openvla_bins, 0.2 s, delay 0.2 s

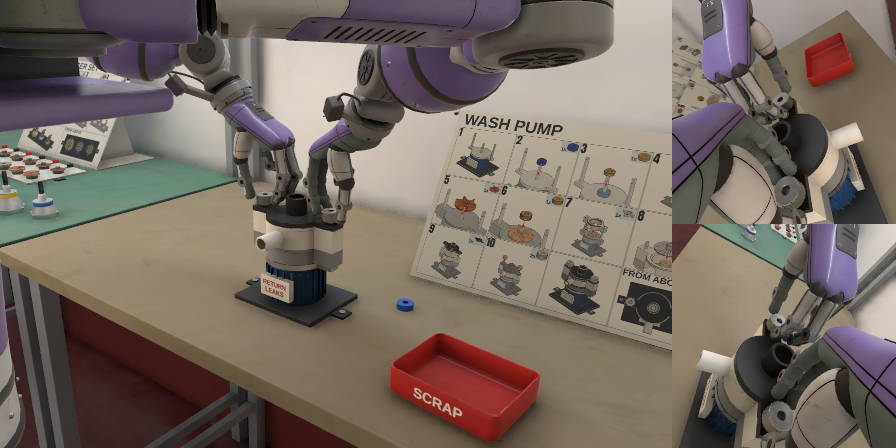R -7 -20 828, -2 94 33, -54 -29 79, 31, tips 15 24 125, 24 70 125, 6 69 125, -10 40 65. L -109 -48 897, -4 94 34, -93 -15 32, 31, tips 15 -24 124, 24 -70 126, 6 -69 125, -10 -40 66. Base. Camera 416, 3 -94 -33

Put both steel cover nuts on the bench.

128 128 128 126 178 145 82 128 128 128 128 128 128 128 128 128 128 128 128 128 128 128 126 178 147 81 128 128 128 128 128 128 128 128 128 128 128 128 128 128 128
